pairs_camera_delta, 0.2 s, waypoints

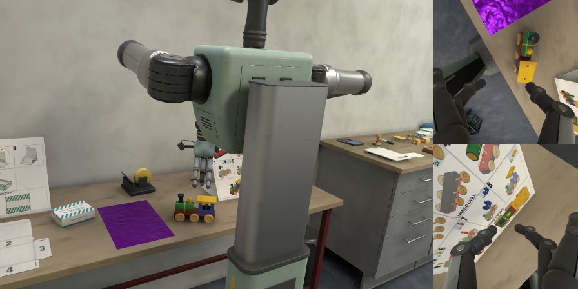R 261 58 1587, -6 76 65, 94 26 -22, 31, tips 0 -25 145, 23 102 129, 0 24 147, -23 103 129. L -51 121 1231, -7 96 27, 1 -27 96, 71, tips 0 45 143, 23 -102 129, 0 -43 145, -23 -101 131. Base. Camera 669, 7 -96 -28

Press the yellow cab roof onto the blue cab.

done
